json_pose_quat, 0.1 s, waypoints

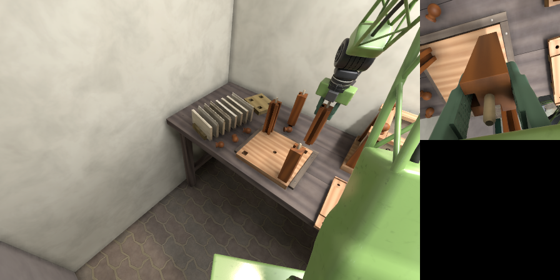R 698 -133 241, 1 0 -100, -55 -83 -1, 41. Base. Camera 20 208 723, 69 12 -71, 17 -99 0
{"arm": {"position": [0.698, -0.133, 0.241], "rotation": [0.001, -0.958, 0.288, -0.007], "gripper": 0.041}, "base": [0.000, 0.000, 0.000]}

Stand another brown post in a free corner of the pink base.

{"arm": {"position": [0.696, -0.136, 0.204], "rotation": [0.001, -0.958, 0.286, -0.005], "gripper": 0.027}, "base": [0.000, 0.000, -0.001]}
